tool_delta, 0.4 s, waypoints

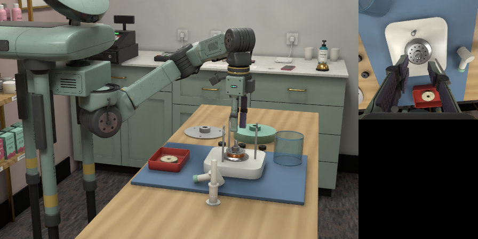R 171 410 1370, 0 100 0, -38 0 -92, 36. Base. Camera 564, 0 28 96, 100 0 0

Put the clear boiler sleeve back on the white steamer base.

R524480452500500494540
